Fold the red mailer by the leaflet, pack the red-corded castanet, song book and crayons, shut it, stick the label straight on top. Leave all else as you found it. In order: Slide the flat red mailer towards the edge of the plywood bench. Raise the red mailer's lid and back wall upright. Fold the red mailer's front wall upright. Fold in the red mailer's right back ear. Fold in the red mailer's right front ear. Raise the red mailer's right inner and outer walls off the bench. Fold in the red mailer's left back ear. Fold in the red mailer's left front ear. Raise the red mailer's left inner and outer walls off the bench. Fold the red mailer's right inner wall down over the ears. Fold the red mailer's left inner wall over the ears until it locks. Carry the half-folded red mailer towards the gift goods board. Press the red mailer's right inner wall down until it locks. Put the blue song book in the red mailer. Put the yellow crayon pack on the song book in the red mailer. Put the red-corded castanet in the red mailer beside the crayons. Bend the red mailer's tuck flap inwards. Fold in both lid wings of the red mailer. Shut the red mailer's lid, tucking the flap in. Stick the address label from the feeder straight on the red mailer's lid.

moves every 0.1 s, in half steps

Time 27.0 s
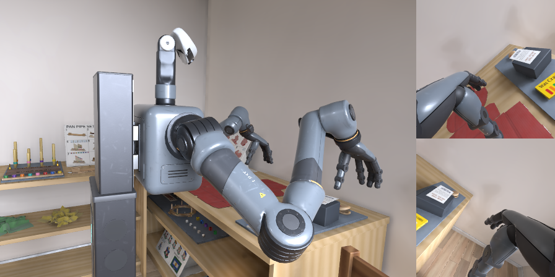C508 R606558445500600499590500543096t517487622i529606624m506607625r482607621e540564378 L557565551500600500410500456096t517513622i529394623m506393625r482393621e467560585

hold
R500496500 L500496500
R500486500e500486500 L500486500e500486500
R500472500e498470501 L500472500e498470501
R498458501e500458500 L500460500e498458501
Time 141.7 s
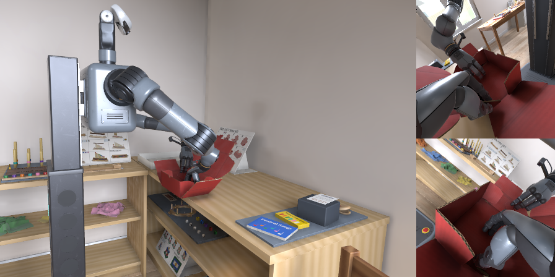C508 R482612587495600496440500580055t517511624i527582625m506582624r487540567e494535488 L466599632487599495465500594001t517463624i524446625m506444625r487460566e384529643

Lt502484494i499508496m500507496r500500499
Lt504470486i499514493m500513492r500500497
Lt506464480i499518491m500518490
Lm500517490r500500497
Li498520490m500518490r500500497
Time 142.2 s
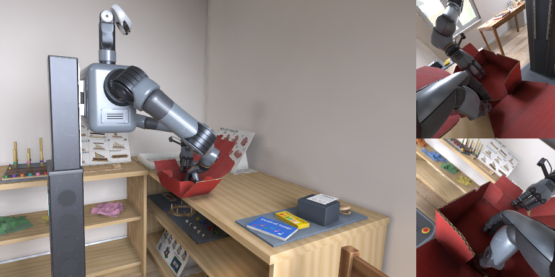C508 R482612587495600496440500580055t517511624i527582625m506582624r487540567e494535488 L466599632487599495465500594000t517460623i524447625m506445624r487460563e384529643

Lt506466481
L498500499503498497500r500500497
L494502493508494493500
L488506487517490488500r500500497e454488508
L484508482523488485500
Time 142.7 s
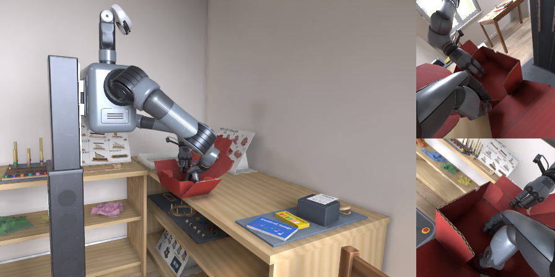C508 R482612587495600496440500580055t517511624i527582625m506583624r487540567e494534488 L465599631491600501461496592000t516460623i524447624m506445624r487460559e378528643

L481510479525484480500
L481514479525482478500r500499499
L484512480520484482500
L487510485512490486500
L493508492508494491500m500517490r500499499
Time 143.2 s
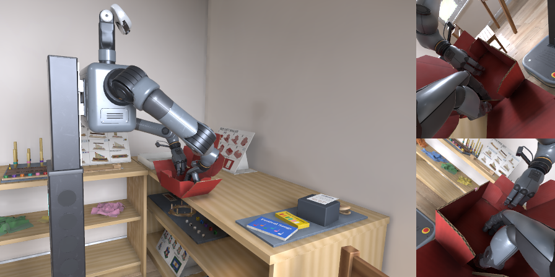C508 R482612587495600496439500580055t517511624i527582625m506583624r487540567e494534488 L461601626508598520447487584000t516460623i524447624m506446624r487459558e363526642

Rm500504502
hold
hold
R496502501496502499500
R491488505496506499500i500501500
R488460510498508499500
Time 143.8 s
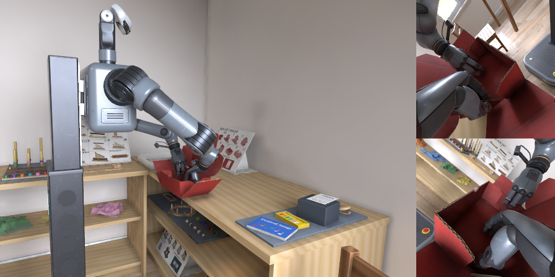C508 R481612587495600495440501580055t517511624i527582625m506584626r487540567e494534488 L461602626508597521446487583000t517460623i524447624m506446624r487458557e362526642

R491430511499508496500t500499500i500502500m500500499
R495406504502504493500i500501500m500497499
R498396494502502491500i500501500m500497499
R513406473502500493500
R524430449503500497500t500499500i500501500m500500499
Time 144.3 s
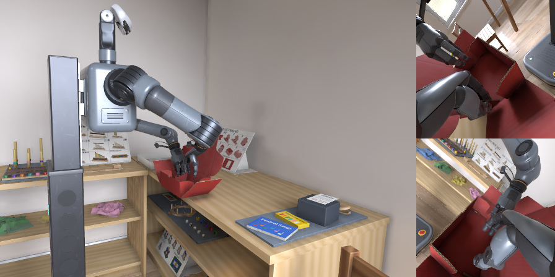C508 R481588586501600497444503583057t517510624i527583625m506584625r487540567e499526481 L461602626508597521446487583000t517460623i524447624m506446624r487458557e362526642

R537450422
R546466403503500503500t500499500i500501500e501450406
R550474397
R550476397503500503500
R555484400504500505500
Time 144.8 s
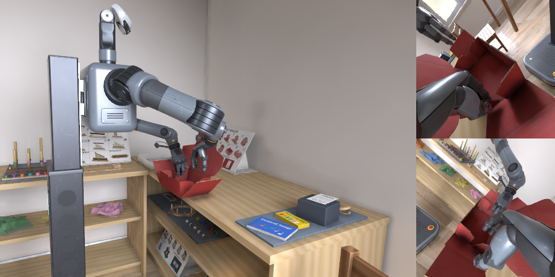C508 R492578562500600500445500583058t517509624i527584625m506584624r487540567e498513456 L461602626508597521446487583000t517460623i524447624m506446624r487458557e362526642

R560494401506502507500
R564500399508504506500
R566506399508504506500
R562518406509502508500
R558532414511502509500e476486468 Lt507465480m500516491r500499500
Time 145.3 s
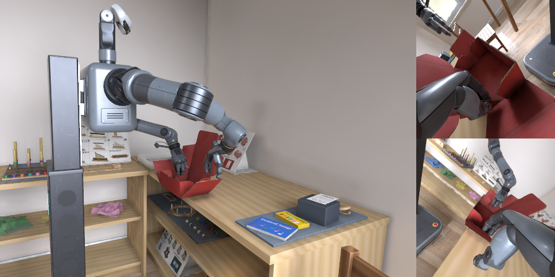C508 R508578535495600508447491584058t517509624i527584625m506584624r487540567e490503439 L461602626508597521446487583000t517460623i524447624m506446624r487458557e362526642

R544556432516502510500
R532576455518502511500
R511572482516500510500
R497550505512500507500
R495526510506500505500
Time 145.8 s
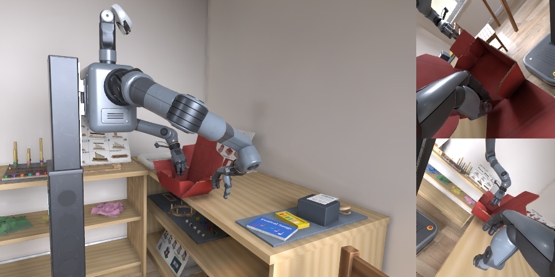C508 R514594526486596522449473582058t517509624i527584625m506584624r487540567e487512439 L461602626508597521446487583000t517460623i524447625m506446624r486457557e362526642

hold
hold
R500500500
hold
hold
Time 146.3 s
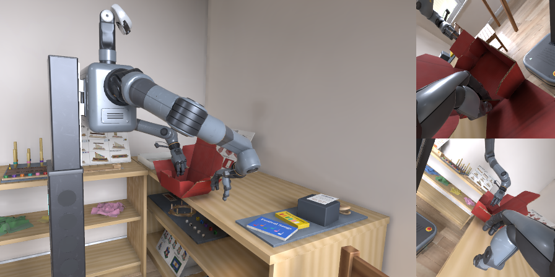C508 R514595527485596523449473582058t517509624i527584625m506584624r487540567e487514439 L461602626508597521446487583000t517460623i524447624m506446624r486457557e362526642

R498498501
R498496499
hold
hold
hold
R494508508502500501500
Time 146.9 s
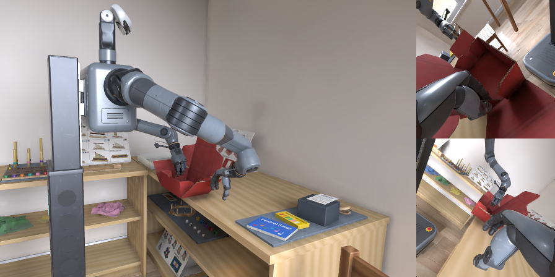C508 R514595527485596523449473582058t517509624i527584625m506584624r487540567e487513439 L461602626508597521446487583000t517460623i524447624m506446624r486457557e362526642

R487516519505500503500
R480524531507500504500 L498504499503498497500
R477526540507500504500e504528520 L497508497506498492500
R475512541507500504500 L494512493509496487500
R476490539505500503500 L491514490512494484500
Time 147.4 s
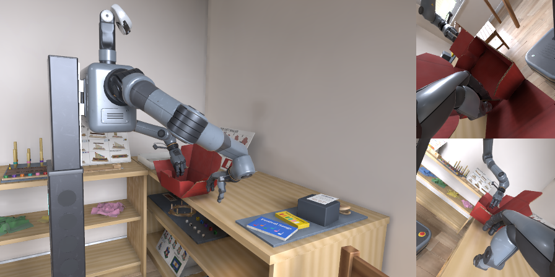C508 R509599534482594528450467580058t517509624i527584625m506584624r487540567e487519442 L461602626512596524445487582000t517460623i524447625m506446624r486457557e359527641

R476476537505500503500 L491516490510496484500
R477468536 L494516493507498489500
R476466539505500503500 L497514497505498494500m500515492
R475470543506500505500 L499512498
R471476548507500504500
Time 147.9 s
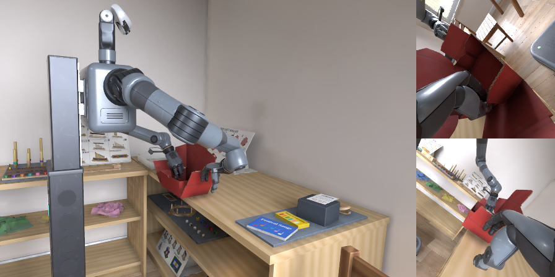C508 R501591545479592532451462578058t517509624i527584625m506584624r487540567e488519443 L460605624521593531441487580000t517460623i524447625m506447623r486457557e354529638

R467478552507500504500e508504514
R467476552
R469474551
R471476548498498499500m500501500
R473480548495496497500
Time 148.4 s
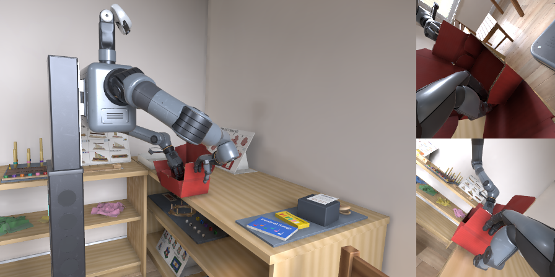C508 R493585558478591534451459577058t517509624i527584625m506584624r487540567e491520448 L460605624521593531441487580000t517460623i524446625m506447623r486457557e354529638

R479486540494494495500
R486490529495496497500 Lm500513493
R494494514498498499500
Rm500502501 L499508502
hold
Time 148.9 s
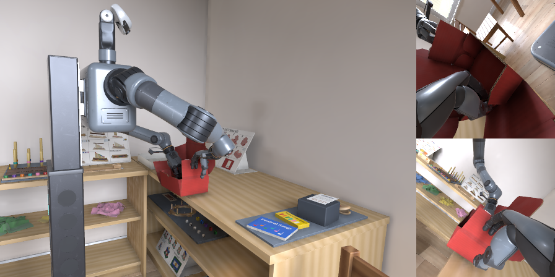C508 R490583564479593531448463577058t517509624i527584625m506584624r487540567e493519452 L460605624521593531441487580000t517460623i524446625m506447623r486457557e354529638

hold
R495502512498500499500m500502500
R488504522495500497500
R479506534493500496500
R475508541490500495500e521496535
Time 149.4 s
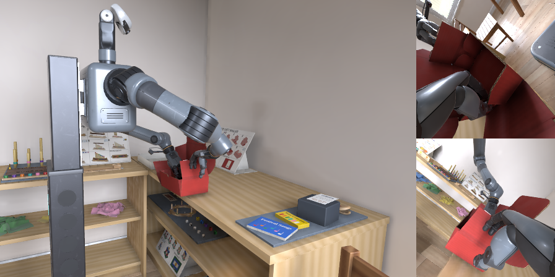C508 R487583568480594528448466578058t517509624i527584625m506584625r487540567e495520455 L460605624521593531441487580000t517460623i524446625m506447623r486457557e354529638

R473514544489500493500
R477522540491500492500m500502500
R479532534494498493500 L499508502
R483540526494500495500t500501500m500501500
R486546517493500496500
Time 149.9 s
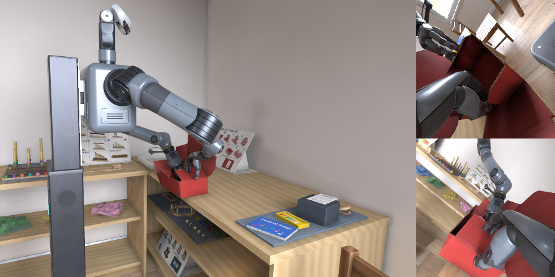C508 R482590577486597521446474580058t517509624i527584625m506584624r487540567e498523465 L460605624521593531441487580000t517460623i524446625m506447623r486457557e354529638

R490546507489500493500t500502500i500498500m500498500
R494538502487500491500t500504500
R496528499484500490500t501513499i500494500m500494499r500500498
R499520498487500491500t502525496i499488499m500488498r500500497
R501514498487500491500t502525495i499487499m500486498r500500497
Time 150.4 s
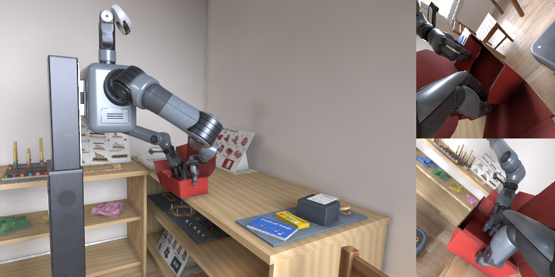C508 R480599577493599510444487582045t517518623i526579625m506580624r487540565e499525470 L460605624521593531441487580000t517460623i524446625m506447623r486457557e354529638

R502510499489500493500t502517497i499491499m500491499r500500497
R499508502489500493500t501519495i499489498m500489498r500500497 Li498522489m500512494
R499508504490500495500t501518496i499488498m500489498r500500497
R499508502492500494500t501518495i499488498m500489498
R501506502492500494500t501518495i499490498m500491498r500501498
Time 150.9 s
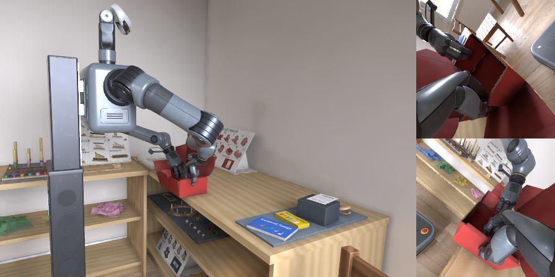C508 R481600576499600501444499583019t517531621i525566623m506566622r487540561e499524473 L460605624521593531441487580000t517460623i524446625m506447623r486457557e354529638

R501506502493500496500t501520494i499491498m500492498
R501506502495498497500t502520494i499490497m500492498
R501504502495498497500t502520493i499489497m500491497r500501499
R500504500495500497500t502521493i499488497m500489497
Rt502521492i499487496m500489496r500501499
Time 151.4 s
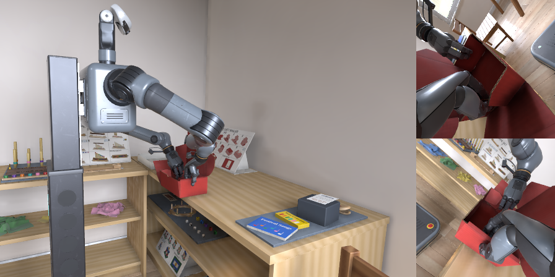C508 R481601575503600495444506583012t517535621i525563624m506563623r487542559e500524475 L460605624521593531441487580000t517460623i524446625m506447623r486457557e354529638

R500506500t502523492i499486496m500488496
R499506498t503524490i499485495m500487495r500500499
R499506498501500502500t503525490m500486495
R501506498504500505500t503525489i499484494m500486494
R501504496511500507500
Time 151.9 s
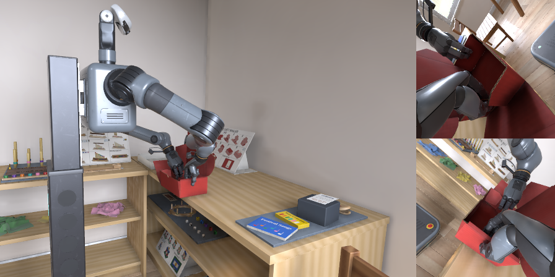C508 R481600575502600496444504583010t517536621i525562624m506562624r487542558e500523474 L460605624521593531441487580000t517460623i524446625m506447623r486457557e354529638

R501504496516500510500t503527488i499484494m500485493
R503502497519500513500
R503502497519500515500t504527487i499482493m500484492r500501499
R501502498519500513500e494500481
R500502500516500510500 Lm500511495
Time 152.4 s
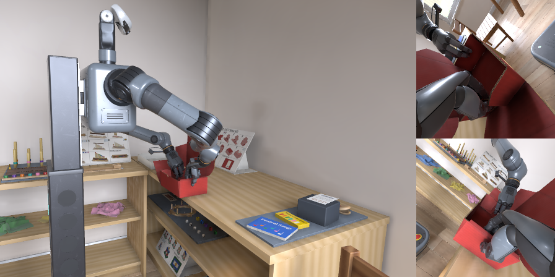C508 R482601574492599512445486582008t516539620i525563624m506563624r486543557e498524468 L460605624521593531441487580000t517460623i524446625m506447623r486457557e354529638

R499502502503500503500t504524489m500482491
R499502504493500496500
R497502505484498490500
R497504505482500489500
R497504505484500490500
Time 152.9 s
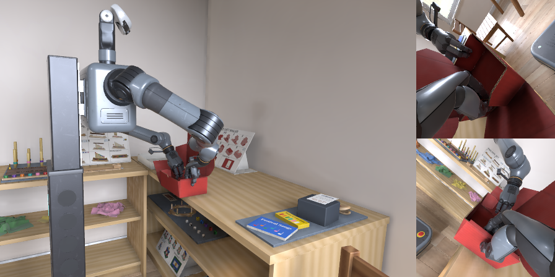C508 R481601574496600505444493583008t516538621i525562624m506562624r486543557e499523470 L460605624521593531441487580000t517460623i524446625m506447623r486457557e354529638

R499506502487500491500
hold
R501506502
hold
hold
hold
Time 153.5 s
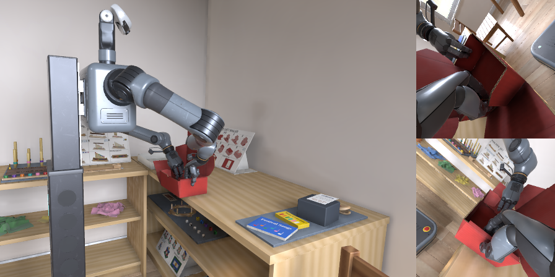C508 R481600575500600500444500583008t516538621i525562624m506562624r486543557e500523473 L460605624521593531441487580000t517460623i524446625m506447624r486457557e354529638

R500508500498500499500
R501508502495500497500
Rt502523490i499485494m500485491
R501510502495500497500t501516495i499489496m500488494r500500499
R501510502493500498500t501510497i500493498m500492496
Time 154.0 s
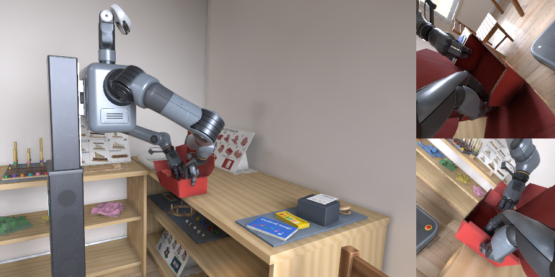C508 R481600575502600497444503583009t516536622i525561624m506561623r486543556e500523474 L460605624521593531441487580000t517460623i524446625m506447624r486457557e354529638

R501510502493500498500t500504499i500498499m500497499r500499500
R500512500495500497500t500501499i500501500m500501500r500500501
Rt500501499i500502500m500502500
R502510499498500499500t501499501i500502501m500501501r500498510
R502508499t502509498i500496499m500496499r500498508
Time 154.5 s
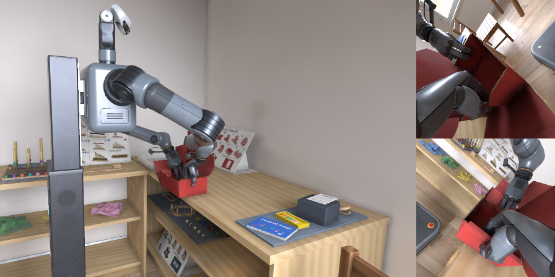C508 R481601575504600495444506583014t516533622i525564624m506563623r487542559e500523475 L460605624521593531441487580000t517460623i524446625m506447624r486457557e354529638

Rt503520494i499489497m500490497r500499504
Rt504529488i499484495m500485494r500500497
Rt504530486i499485495m500486494r500500497
Rt505531484i499486494m500486493r500500497
Rt505532484i499485494m500485493r500500497
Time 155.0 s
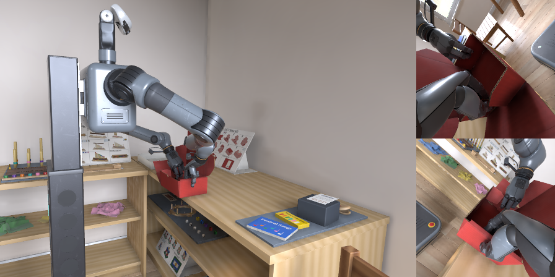C508 R481602574504600494444507583005t516538621i525560623m506559623r487541561e500523475 L460605624521593531441487580000t517460623i524446625m506447623r486457557e354529638

Ri499484494
Rr500501497
R501500502503500503500 Lt505465480i498523488m500510496
R501500502508500506500
R502498501516500510500
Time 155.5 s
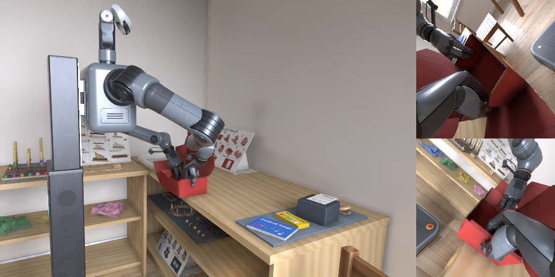C508 R481602574502600497444504583004t516538622i525559624m506559623r487542557e500523474 L460605624521593531441487580000t517460623i524446625m506447624r486457557e354529638

R502498499521500513500
R504496501521500515500
R504496501521500515500
R504496501518502511500
R503498503511502507500t506529485i499483492m500484491r500501499e497500490
